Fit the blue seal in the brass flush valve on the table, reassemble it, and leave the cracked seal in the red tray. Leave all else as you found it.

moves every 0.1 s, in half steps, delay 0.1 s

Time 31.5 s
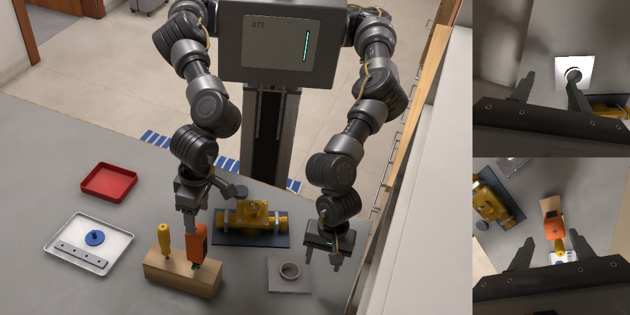C542 R485707424500600500467500406064e474630489 L561740418499600499405500530058e588653473

hold
L500500500
hold
hold
R497510495
R496522491500498500500
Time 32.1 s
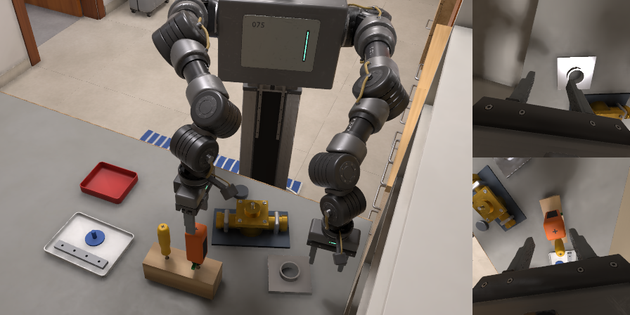C542 R484708424500600500467500406064e474631489 L562739417500600499405500530058e587652473

R496542491 L500500500
R497558493
R498570498e493552486
R498576500
R498570500
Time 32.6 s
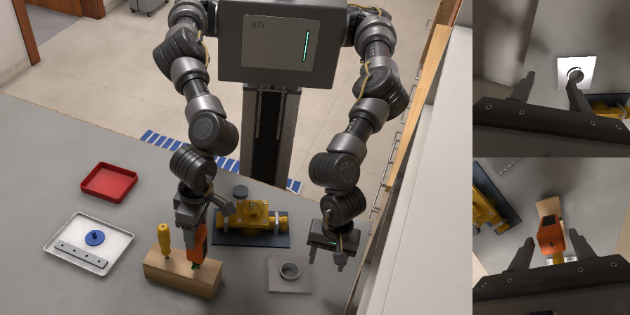C542 R484723423500600500468500405064e474642486 L562739417500600499405500530058e588652473

R500560500
R502540500
R502524500500500500464
R500512500
hold
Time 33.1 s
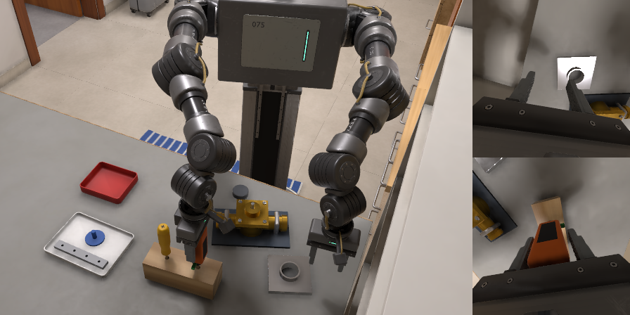C542 R484733423500600500468500405042e473648485 L562739417500600499405500530058e588652473

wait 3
R500500500
hold
hold
R500486500e502498500
R500468500
R500436500
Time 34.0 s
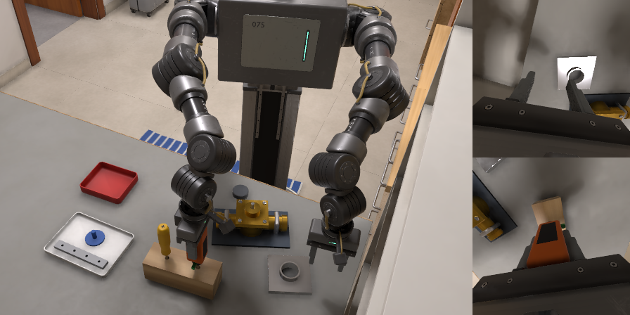C542 R484731423500600500468500405042e473647485 L562739417500600499405500530058e588653473

R500410502
R503396505498498502500
R508404510500494502500
R520432527500484500500
R531462544500472500500
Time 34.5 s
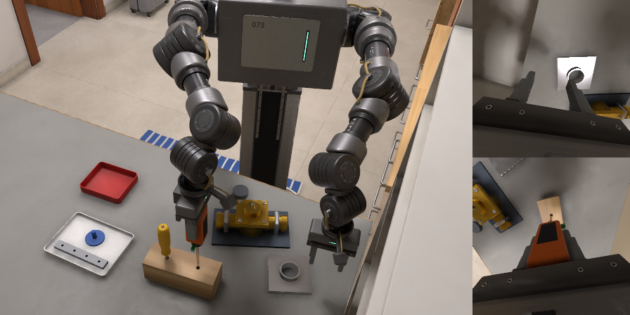C542 R486709425500600500473500404042e474632488 L562739417500600499405500530058e587652473

R539482556500466500500
R542490559500464498500
R544496561502464498500
R544498559502464500500
R546500560500462500500
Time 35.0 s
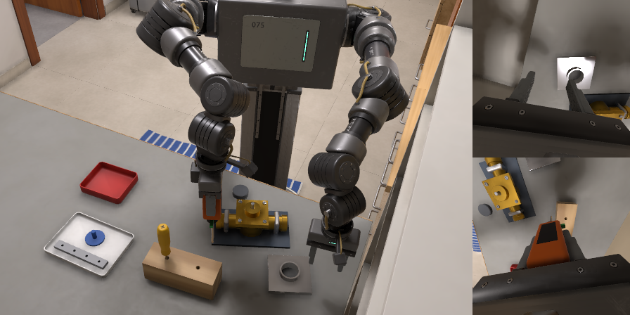C542 R495707438500600500501500400042e465623492 L562739417500600499405500530058e587652473

R544498559500462500500
R542496561500464500500
R542496559502464500500
R541498556502464498500
R539504552502468498500
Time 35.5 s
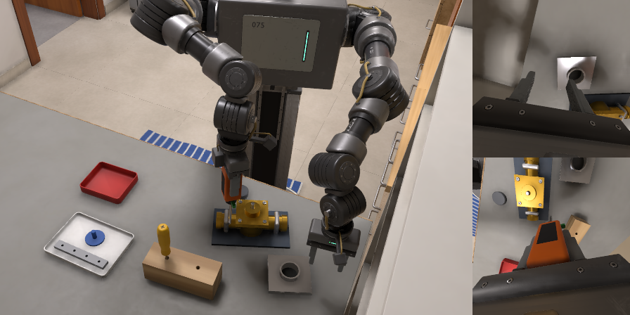C542 R506707453499600500534500406042e463618495 L562739417500600499405500530058e587652473

R527512535500478500500
R514516518500488500500
R505512507
R500504502
hold
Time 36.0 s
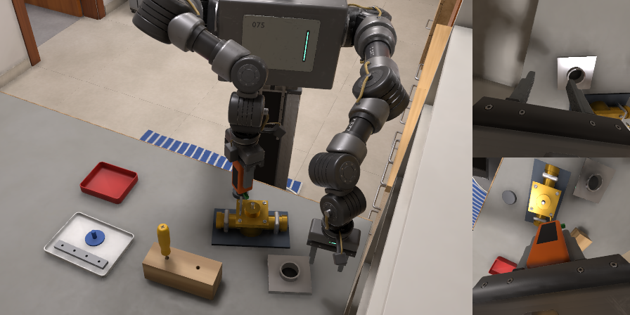C542 R511710459500600500547500412042e463619495 L562739417500600499405500530058e587652473

hold
hold
R500508502
R500518502
R498524502
R500524500
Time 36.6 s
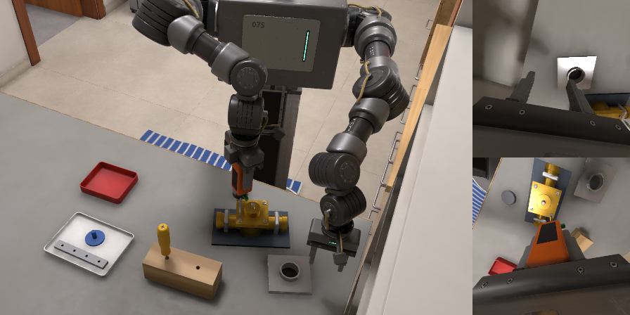C542 R510713459500600500546500411042e463621494 L562739417500600499405500530058e588652473

R500524500
R500520502
R500520502
hold
R498520498
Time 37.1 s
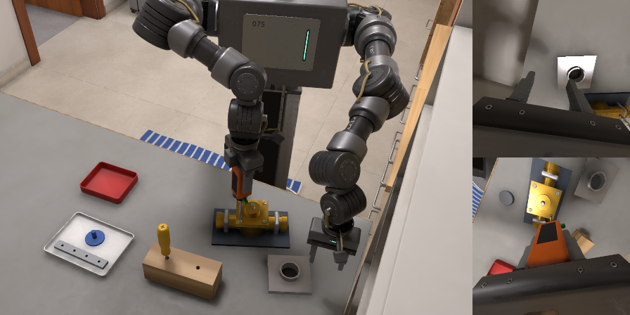C542 R511715460500600499546499411042e463622493 L562739418500600499405500530058e587652473

hold
hold
hold
hold
hold
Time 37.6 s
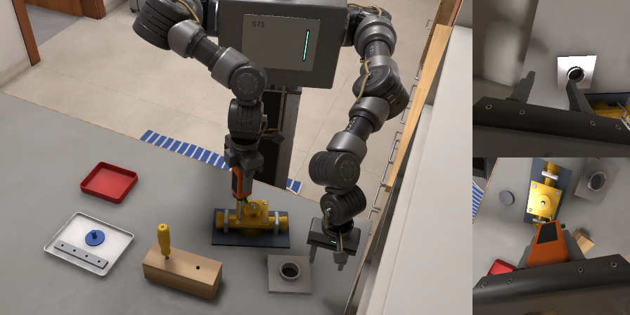C542 R511715460500600499546499411042e463622493 L562739418500600499405500530058e587653473

R498520500
hold
hold
hold
hold
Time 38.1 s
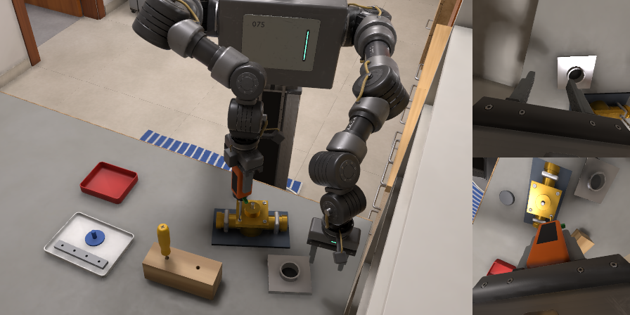C542 R511714460500600499546499411042e463622493 L562739418500600499405500530058e587653473

hold
R498522500
hold
R498522500
hold
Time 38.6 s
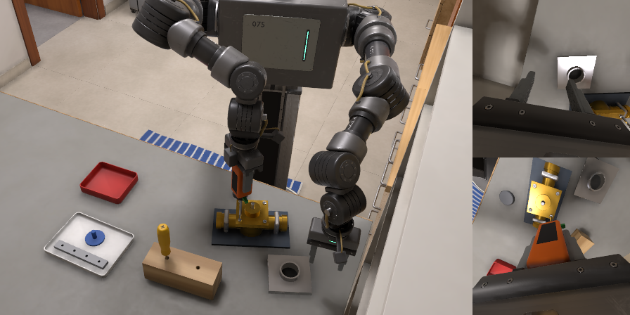C542 R511714460500600499546499411042e463621493 L562739418500600499405500530058e588653473

R498522500
hold
R498522500
hold
hold
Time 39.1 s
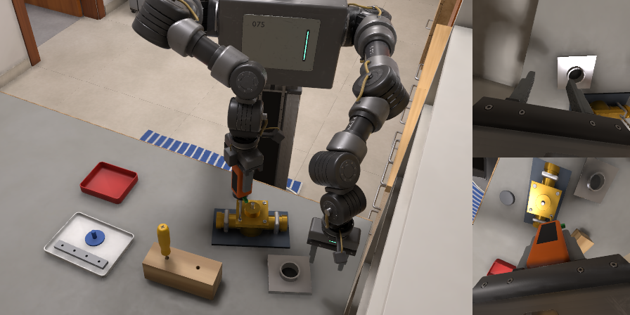C542 R511714460500600499546499411042e463621493 L562739418500600499405500530058e588652473

hold
hold
hold
hold
R498522500
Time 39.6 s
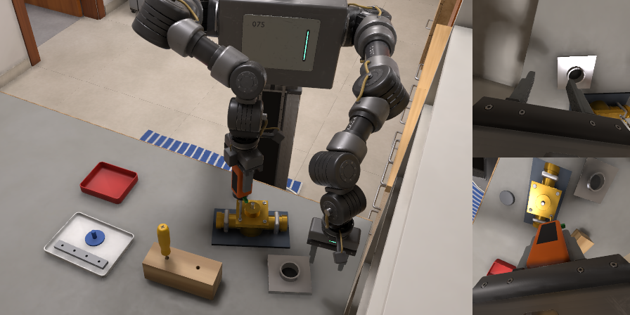C542 R511714460500600499546499411042e463621493 L562739417500600499405500530058e588652473

hold
R498516500
R498504500
R502490498
R508474500
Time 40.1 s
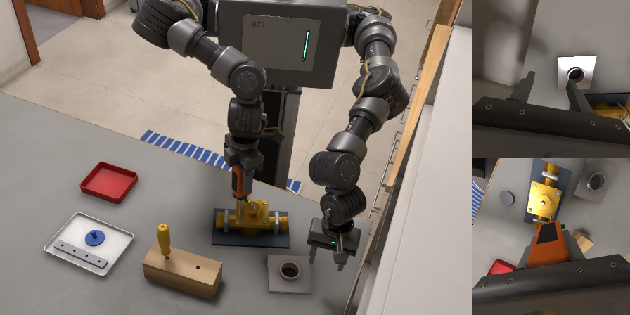C542 R511714459500600500546500411042e463621493 L562739417500600499405500530058e588653473

R531468501
R555478500
R570492499
R573500496
R554508496
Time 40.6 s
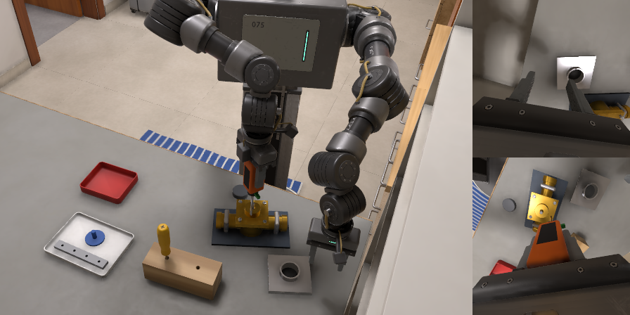C542 R524710459500600500546500411042e475620493 L562739417500600499405500530058e588652473

R529514498
R508514502
hold
R500502502
hold
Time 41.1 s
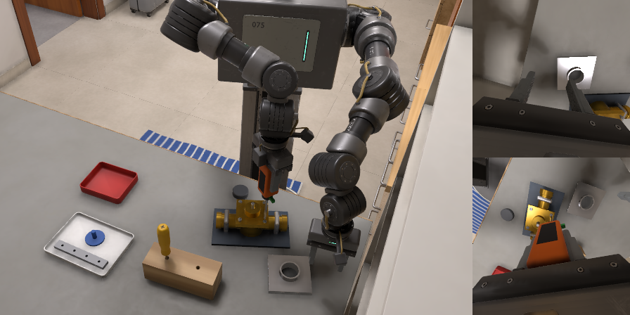C542 R527712459500600500546500411042e478622492 L562739417500600499405500530058e587652473

hold
R500504500
R500510502
R500514502
R500516500
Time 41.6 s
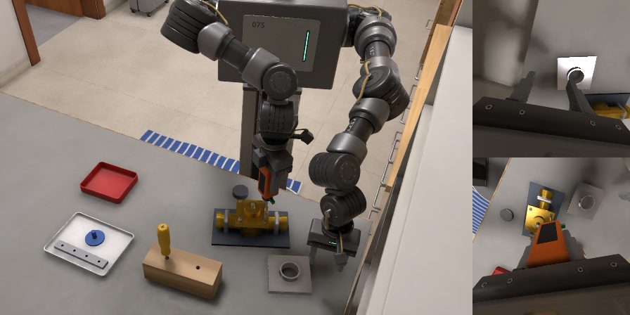C542 R528714459500600500546500411042e479623492 L562739417500600499405500530058e588652473

R500516500
R500520500
hold
hold
hold
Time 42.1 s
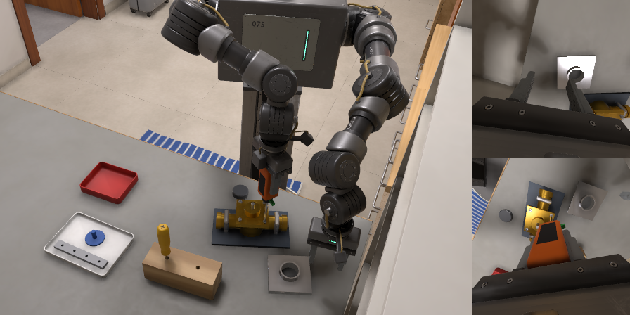C542 R528715459500600499546500411042e479624492 L562739418500600499405500530058e587652473

hold
R500518500500500500500
hold
hold
hold
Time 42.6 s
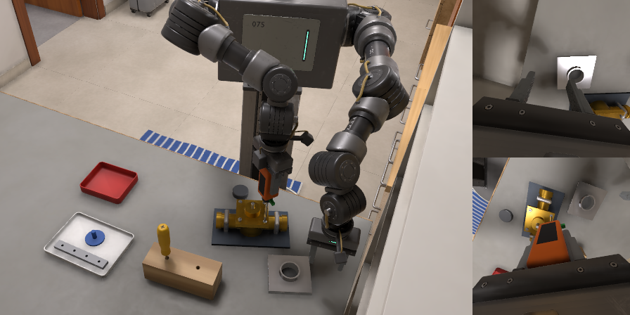C542 R528715459500600499546500411042e479624492 L562739417500600499405500530058e587653473

hold
hold
hold
R498520500
hold
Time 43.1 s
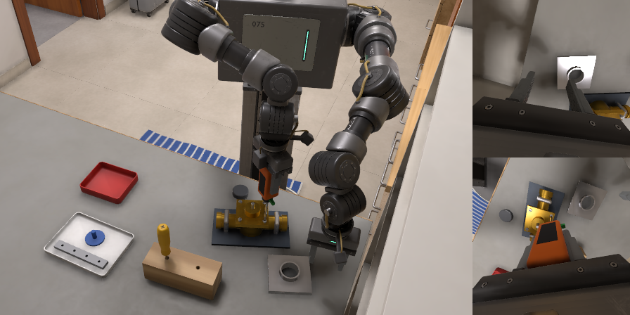C542 R528715459500600499546499411042e479624492 L562739418500600499405500530058e587652473

R498520498
hold
R500520500
R500520500
hold
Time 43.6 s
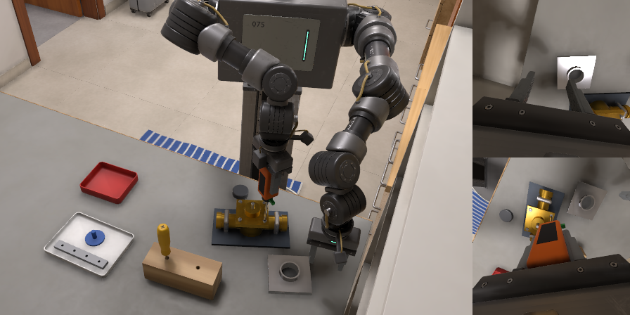C542 R528714459500600499546499411042e479623492 L562739417500600499405500530058e587652473

R498520498
hold
hold
R498520500
hold
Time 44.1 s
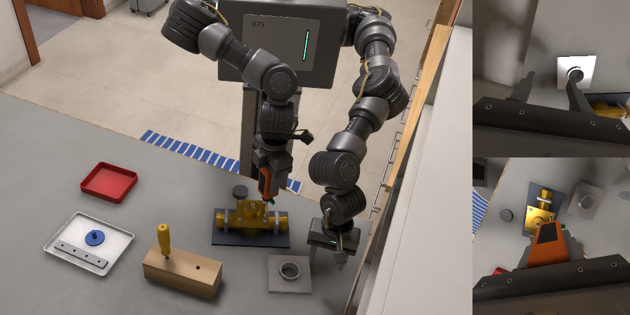C542 R528714459500600499546500411042e479623492 L562739417500600499405500530058e588652473

hold
hold
hold
hold
hold
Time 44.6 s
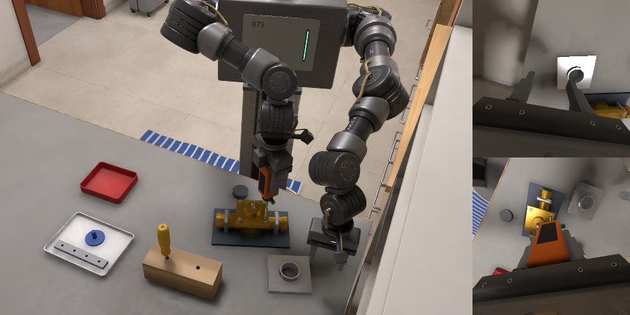C542 R528714459500600499546499411042e478623492 L562739417500600499405500530058e588652473

hold
hold
R498520498
R498510498
R500498500
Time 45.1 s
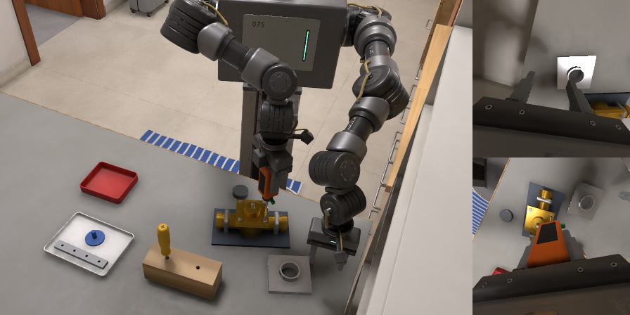C542 R528714459500600500546500411042e479623492 L562739417500600499405500530058e588653473

R499482506
R500468518
R502470546
R503486568
R502498572
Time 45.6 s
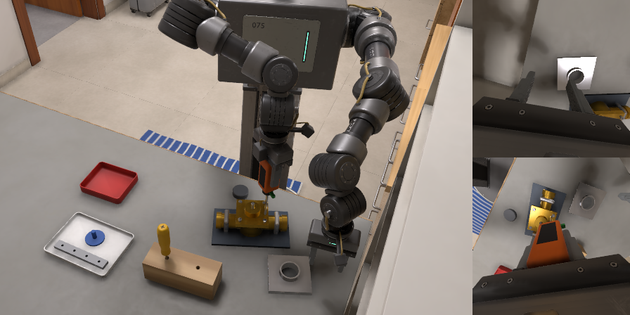C542 R528710467500600499546499411042e475619494 L562739417500600499405500530058e588652473

R502504562
R501512539
R502516519
R503512507
hold
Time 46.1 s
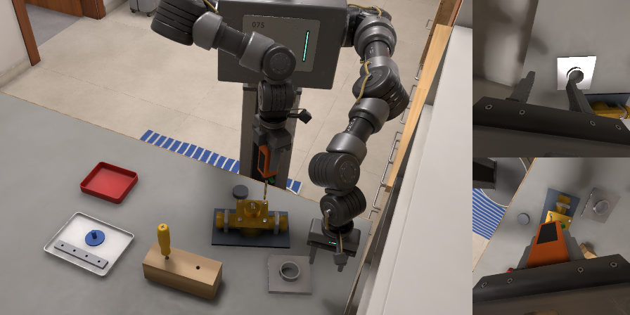C542 R528712476500600500546500411042e473620493 L562739417500600499405500530058e588652473

hold
hold
R500504502
R500510502
R500516500
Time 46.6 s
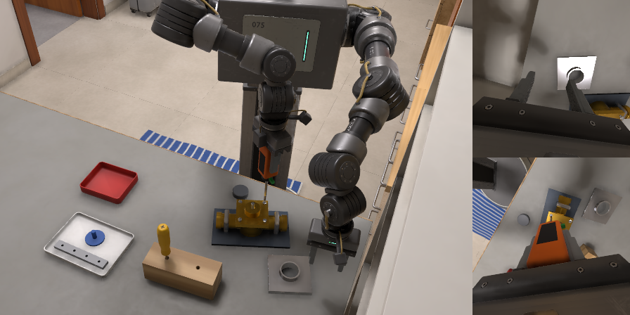C542 R528714476500600500546500411042e473621493 L562739417500600499405500530058e588652473

R500518500
R500516500
R500518502
hold
hold
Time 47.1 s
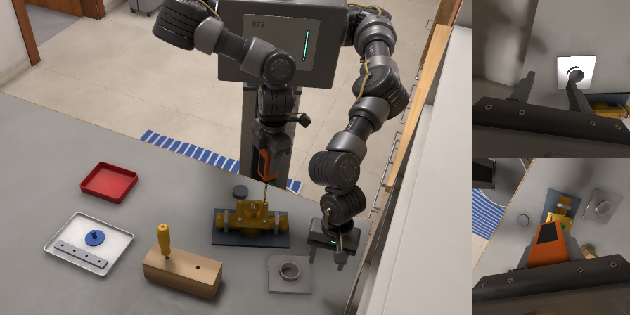C542 R528715476500600499546499411042e474622492 L562739418500600499405500530058e587652473

hold
hold
hold
hold
hold
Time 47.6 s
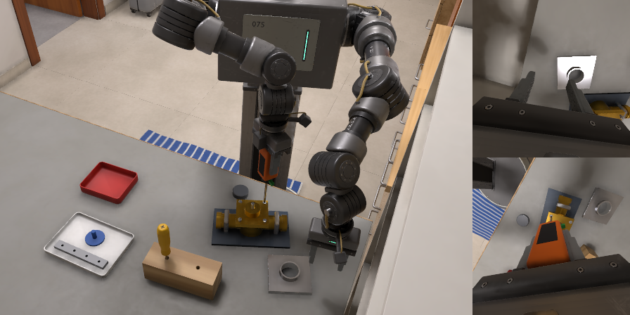C542 R528715476500600499546499411042e474622492 L562739417500600499405500530058e587653473

hold
hold
R498520500
hold
R498520500
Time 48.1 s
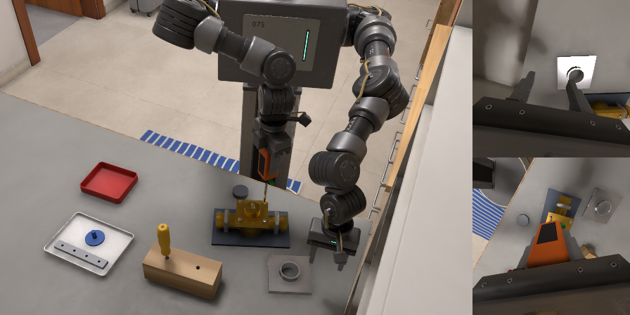C542 R528715476500600499546499411042e473621492 L562739417500600499405500530058e587653473

hold
hold
R500520498
hold
R498520500
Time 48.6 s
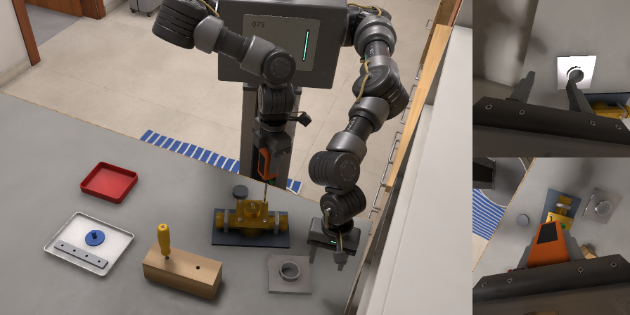C542 R528714476499600499546500411042e474621493 L562739417500600499405500530058e587652473

R498520500
hold
hold
hold
hold
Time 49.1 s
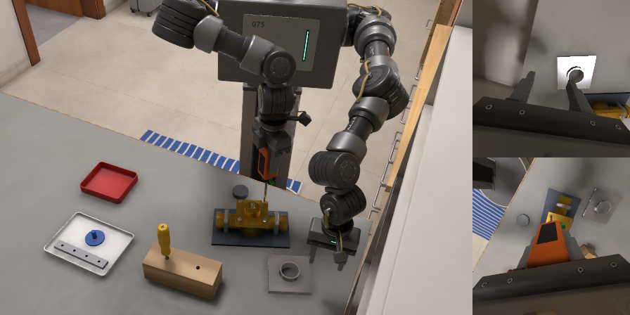C542 R528714476500600499546499411042e473621493 L562739417500600499405500530058e587652473

hold
hold
hold
hold
hold
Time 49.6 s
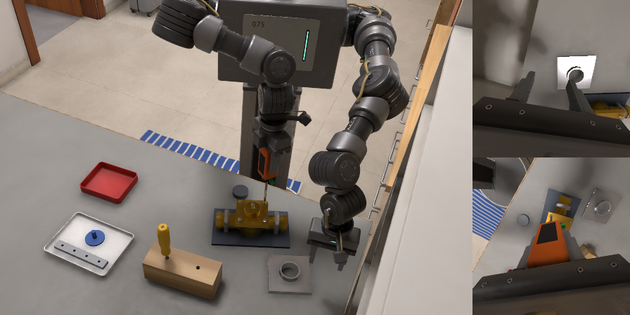C542 R528714476500600499546499411042e473621493 L562739417500600499405500530058e588652473

R498510500
R498498500
R492482500
R481468502
R456472504
